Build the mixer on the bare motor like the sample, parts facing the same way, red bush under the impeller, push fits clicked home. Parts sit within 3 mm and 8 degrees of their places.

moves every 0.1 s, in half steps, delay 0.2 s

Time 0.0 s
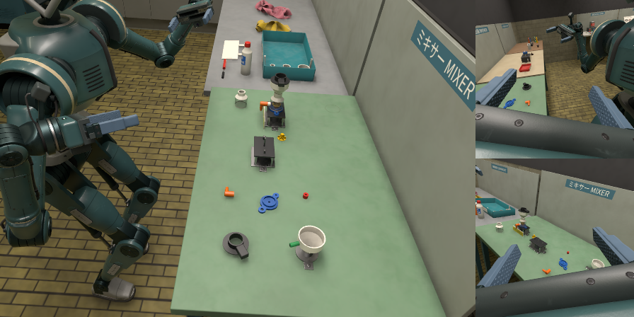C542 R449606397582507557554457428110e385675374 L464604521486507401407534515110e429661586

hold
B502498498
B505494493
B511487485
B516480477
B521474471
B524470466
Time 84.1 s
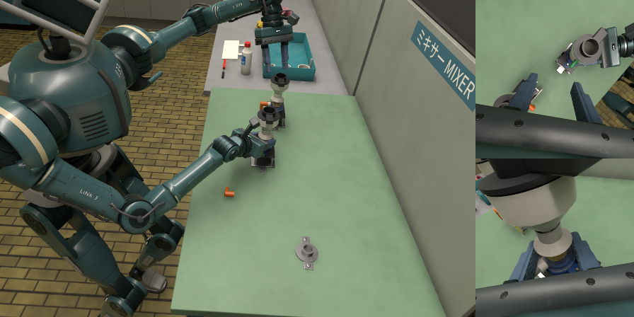C542 R534675473562534571575500434048e445669384 L537627499518591464411500455052e470612552

hold
hold
R500498500
R500502500501500498518
hold
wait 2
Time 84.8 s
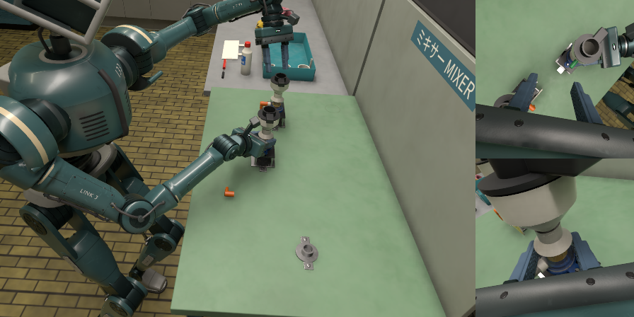C542 R534674473562534571575500434059e445669384 L537627499518591464411500455052e470612552

hold
hold
hold
hold
hold
L497502486504506500504
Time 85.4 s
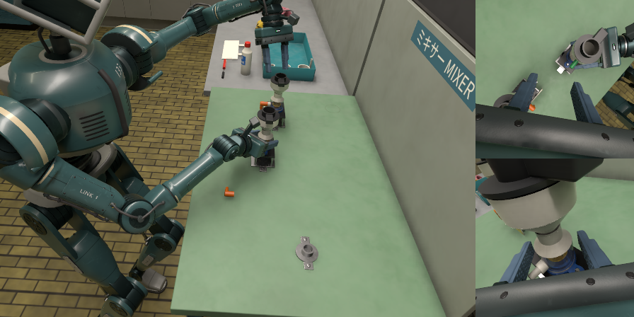C542 R534674473562534571575500434066e445669384 L537627499518591464411500455052e470612552

L494504469512516503500
L487506444522528505500e547486466
L482508423532538507500e565480449
L479510406538546507500
L478516402540548508500
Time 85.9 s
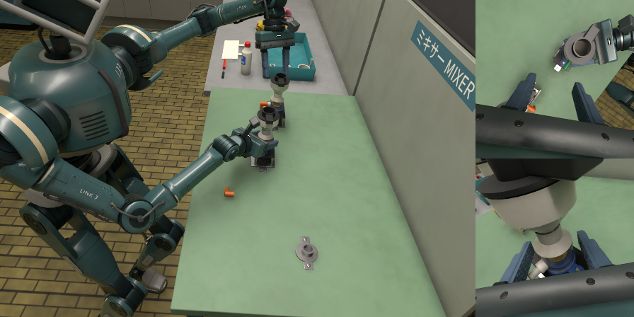C542 R534674473562534571575500434066e445669384 L535629488510596475404502472056e479610546

L482530419534540508500
L487542443524528506500e539486449
L494544474512514503500e512488481
L498534490e500500500
L498522499
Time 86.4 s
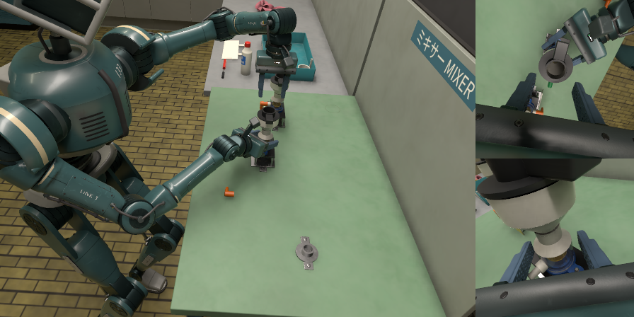C542 R534674473562534571575500434066e445669384 L531636470500600499400500503056e493606531

L500508500500500500500
hold
hold
L501510503500498500500
L501524503500496500500
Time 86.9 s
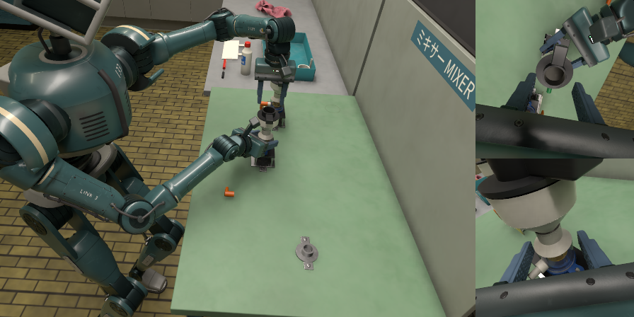C542 R534674473562534571575500434066e445669384 L531639470500600500400500503056e493607531

L499540502500496500500
L499544502500496500500
L499538502
L500528500
L500516500
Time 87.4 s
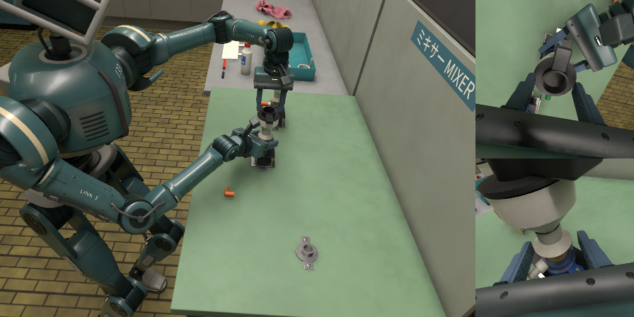C542 R534674473562534571575500434066e445669384 L531648470500600500400500500056e492610533

hold
hold
hold
L500500500500500500492
hold
L500500500500500500492
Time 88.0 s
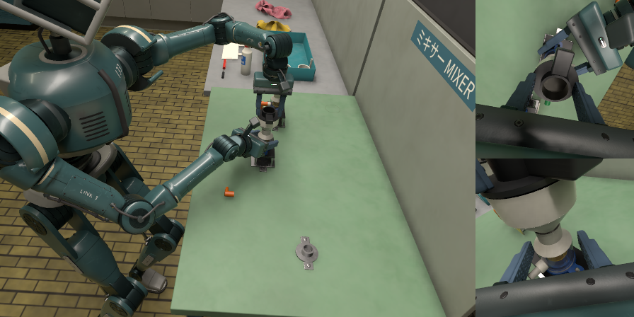C542 R534674473562534571575500434066e445669384 L531650470500600500400500500048e492610533

L500500500500500500492
L500500500500500500492
hold
L500500500500500500492
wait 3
L500506500
L502512501
L502520501
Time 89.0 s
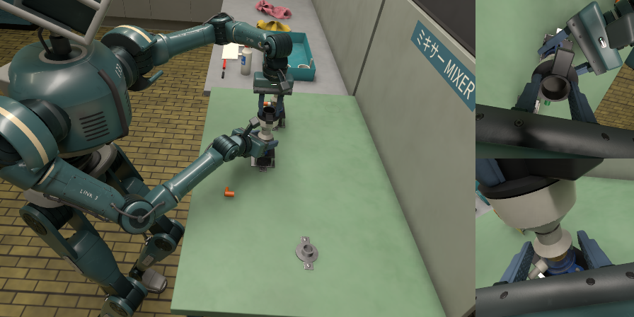C542 R534674473562534571575500434066e445669384 L531650470500600500400500500041e492610533

L504528502
L504534502
L504540502
R504504500
L504540502
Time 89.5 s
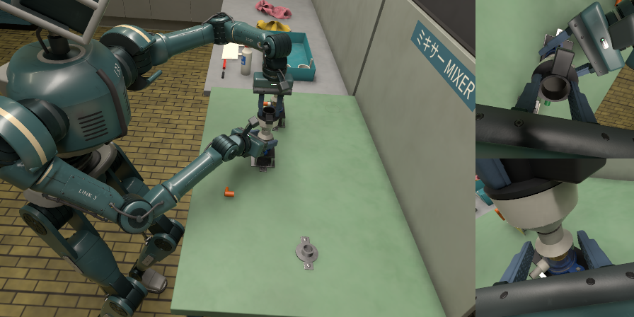C542 R533674473562534571575500434066e445669384 L531651470501600499400501500041e492611533

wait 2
L504532502
L504524502
L502512501
L500502500
L500496500
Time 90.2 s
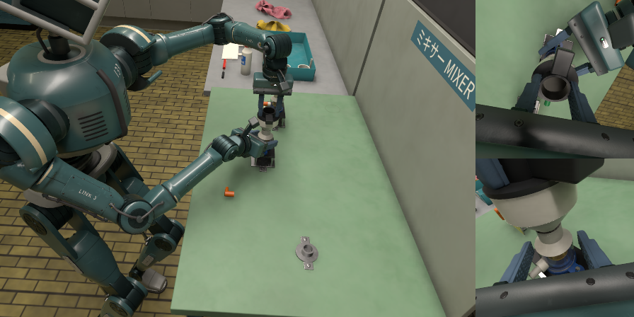C542 R533674473562534571575500434066e445670384 L531651470500600499400500500041e492611533

L500492500
hold
hold
L500498500
L500502500500500500511
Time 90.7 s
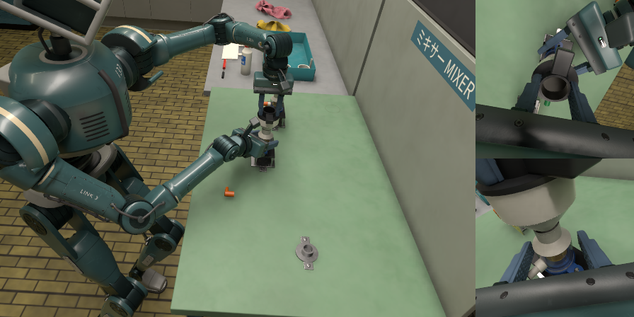C542 R534674473562534571575500434066e445669384 L531650470500600500400500500041e492611533

hold
hold
hold
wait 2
R493496491 L500488500
R483490480 L500474500
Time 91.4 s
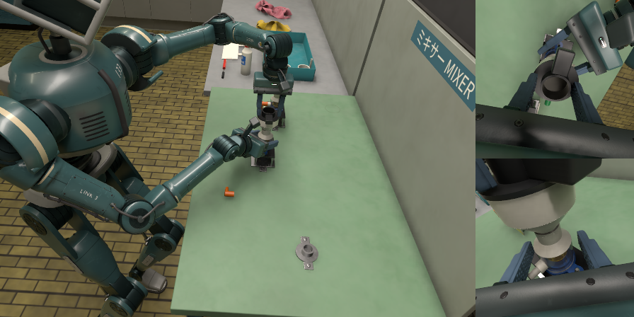C542 R534674473562534571575500434066e445669384 L531650470500600500400500500052e492611533

R472484469 L498458499
R464482461 L495452496500496500492
R455476448e476518444 L488458482496484494500
R448472439 L476474464491470490492
R446470427 L463488448485454485492
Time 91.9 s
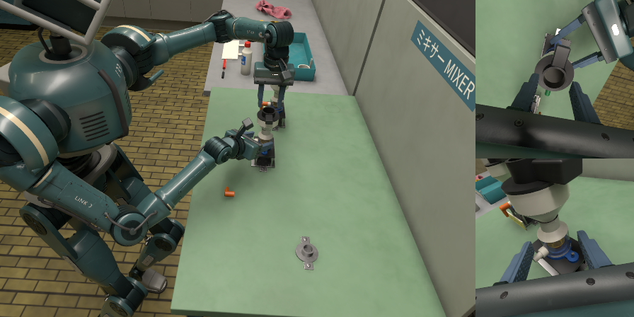C542 R526670464562534571575500434066e441674375 L530641469502600499400501495044e493608532

R447470415 L455496437481442483493e496492505
R452474402 L452500434480438481500
R456476388 L450500433480436481500
R457476380 L451498431478436480500
R455476379 L452498434478436480500
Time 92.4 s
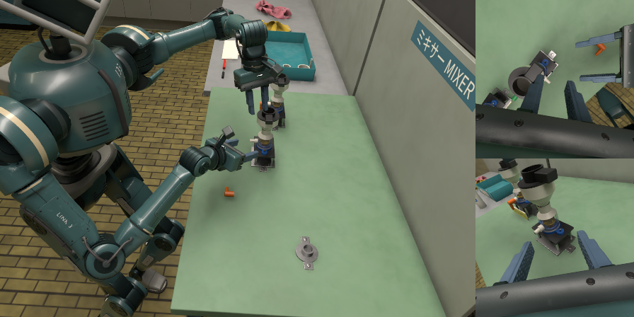C542 R513663440562534570575500434066e431676353 L519639454521597489416512448032e493606531

R455476379 L451502436478436480500
R457474380 L454512439479438483500
R457474380 L461536449482446486500
R457476382 L468564458486456487500e531508433
R457476380 L472592464488462488500
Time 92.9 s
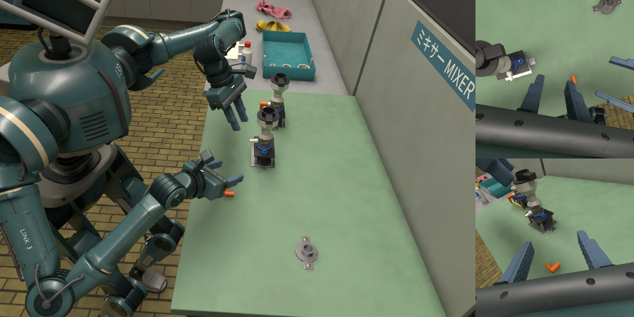C542 R500656406562534570575500434066e414668327 L507644436545589490461509409032e501603516

R458474378 L473608467489464489500
R457474380 L472614469489466491500
R457474380 L474612469489468491500
R457474380 L480600476490474492500
R458474378 L490584483494480493500e504536450
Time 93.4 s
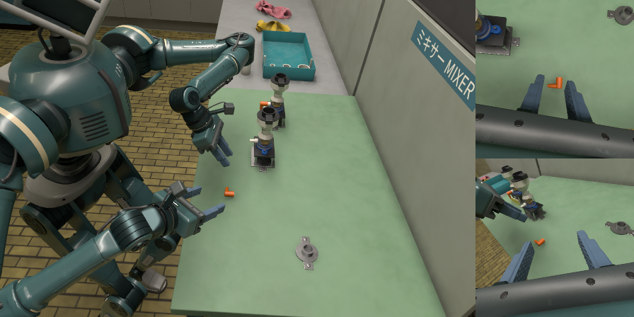C542 R490650378562535570575500434066e390652310 L500669428554584496488503401032e508616495

R457474380 L499560491495490496500e501504468
R458476383 L504538495e500496485
R463478393 L503518499e499504497
R469482413503500499500
R479488437
